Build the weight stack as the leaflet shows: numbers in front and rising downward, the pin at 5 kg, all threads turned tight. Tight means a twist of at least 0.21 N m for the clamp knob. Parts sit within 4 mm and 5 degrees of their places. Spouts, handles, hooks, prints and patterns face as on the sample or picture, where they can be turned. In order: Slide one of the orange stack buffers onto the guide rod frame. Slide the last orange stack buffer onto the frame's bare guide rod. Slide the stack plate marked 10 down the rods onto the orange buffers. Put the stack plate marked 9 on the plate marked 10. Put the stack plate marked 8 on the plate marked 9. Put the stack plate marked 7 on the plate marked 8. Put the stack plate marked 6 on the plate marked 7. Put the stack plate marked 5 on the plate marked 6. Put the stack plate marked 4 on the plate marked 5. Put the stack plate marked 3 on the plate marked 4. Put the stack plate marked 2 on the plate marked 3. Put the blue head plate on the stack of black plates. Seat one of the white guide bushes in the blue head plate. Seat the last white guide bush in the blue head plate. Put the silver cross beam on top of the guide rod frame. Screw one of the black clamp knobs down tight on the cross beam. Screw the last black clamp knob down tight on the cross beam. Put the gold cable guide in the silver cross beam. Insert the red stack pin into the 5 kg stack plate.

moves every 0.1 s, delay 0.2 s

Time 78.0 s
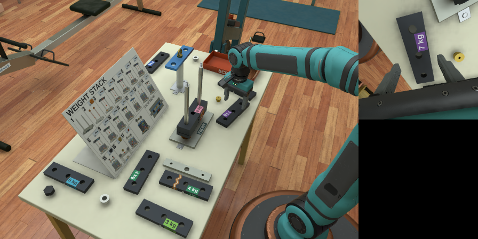C545 R557713485500600499424500565075

hold
hold
hold
hold
R500507500
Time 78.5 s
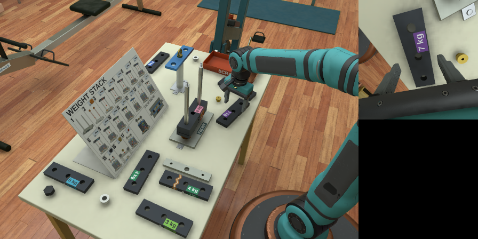C545 R558716486500600500424500565075

R500516500
R500523500
R500523499
R500516499
hold
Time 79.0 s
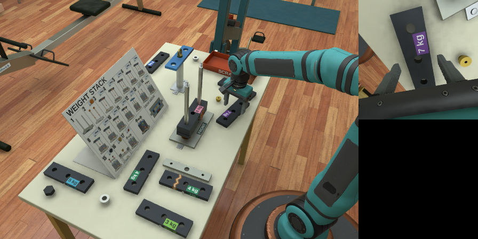C545 R558721486500600500424500564075

hold
R500499499500500499475
hold
hold
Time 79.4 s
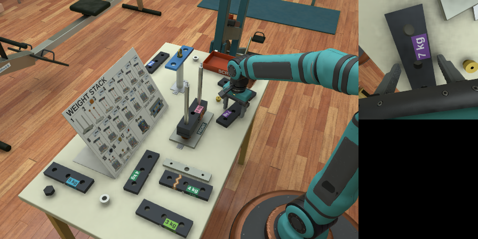C545 R558725486500600500424500565075

hold
hold
R501499500500500500494
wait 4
R500488499
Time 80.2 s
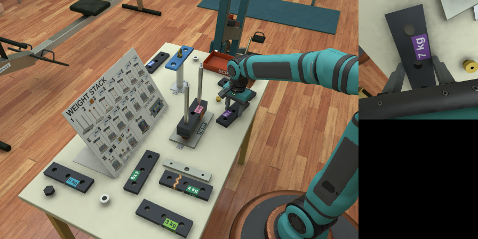C545 R558725486500600500424500564054

R500475500500498500500
R497456503500491500500
R494442506500481500500
R489433508500471500500
R486433509501463500500
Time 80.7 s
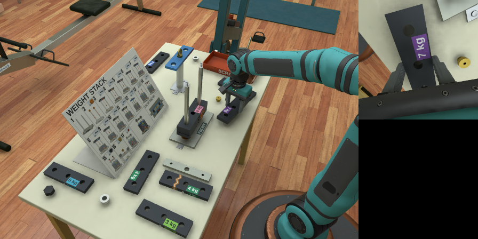C545 R557717486501600500420501560054

R485437509501459500500
R485442509501456500500
R485444507500456500500
R484445505500456500500
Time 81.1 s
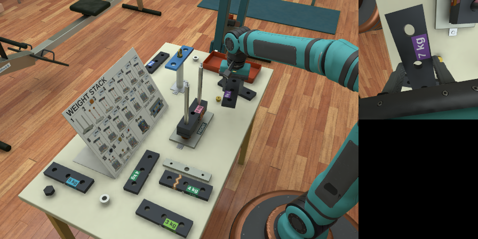C545 R552694490501600501401501514054

R484445503500456501500
R484446501501456501500
R485446500501455501500
R484446498501455501500
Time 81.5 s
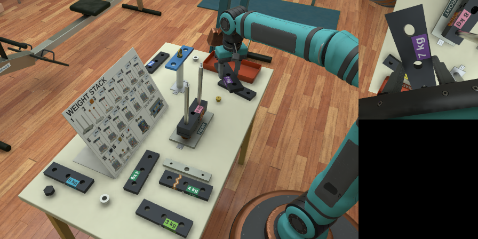C545 R547678491501600501405501468054

R484446496500455500500
R483447494500456500500
R483449491500456500500
R482451488500456501500
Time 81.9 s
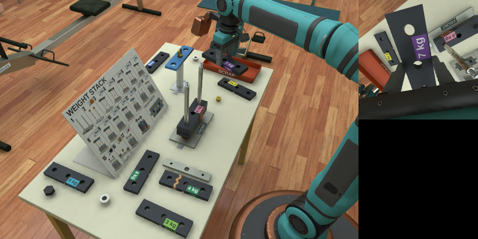C545 R541659491500600502441501420054

R481454486499455500500
R479458484499455500500
R478463481500454500500
R477469479500454500500
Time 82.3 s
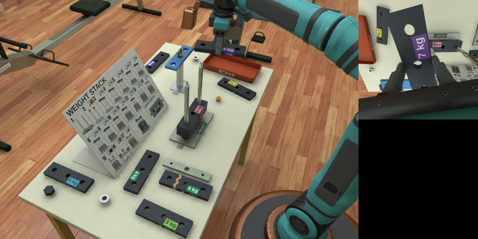C545 R535645487499600501484501401054

R476476475500454500500
R474485474499455500500
R472497471499455500500
R472507470500455500500
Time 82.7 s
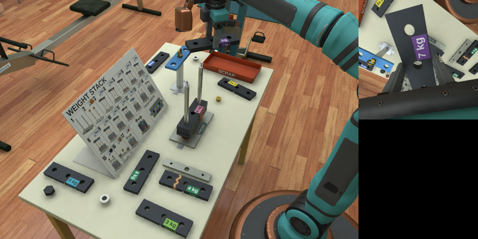C545 R525636479499600500544501410054

R473521469500458500500
R475531472500463500500
R482534478500473500500
R489531486500483500500
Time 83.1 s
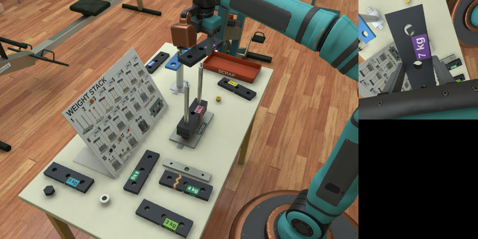C545 R516642469499600500582500443054

R496519493500492500500
hold
hold
hold
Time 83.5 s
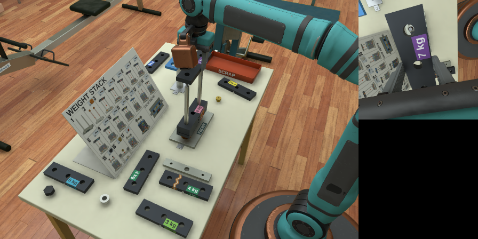C545 R512652465499600500590500457054

R502503499
R502510499
R502516498
R502517499
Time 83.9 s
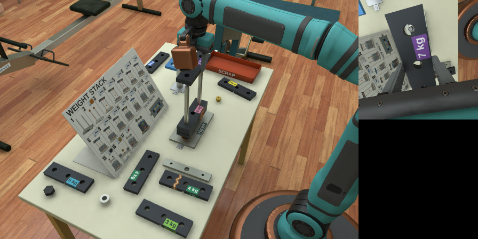C545 R512653465499600500590500457054

R501516499
R501518499
R501524499501500502500
R501533499502500504500
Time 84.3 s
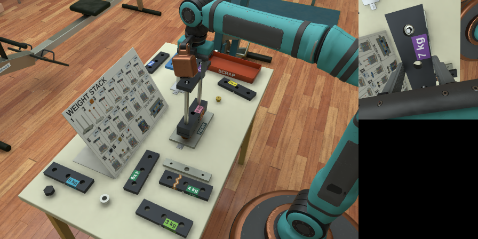C545 R513660465500600500590500457054

R502539499503500505500
R502541499503500505500
R502540500502500504500
R502537500501500503500
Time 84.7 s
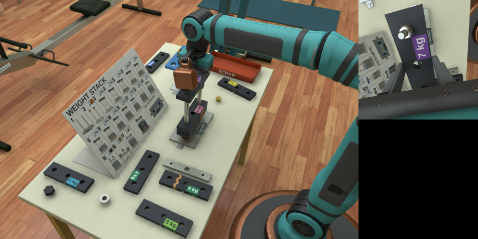C545 R512672465495600502590505457054

R502534500
R501529499501500502500
R501518499502500505500
R501506499504500508500
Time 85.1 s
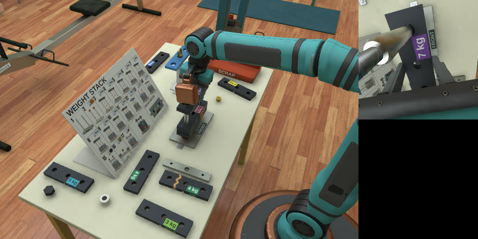C545 R512688465492600503590508457054

R501498500505500510500
R501495500505500510500
hold
hold
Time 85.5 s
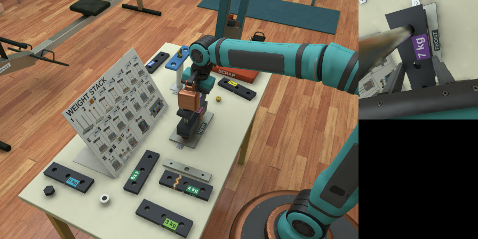C545 R512691465486599506589516457055

R501497499500500499500
R501498499498500496500
R501505499498500495500
R501514500498500496500
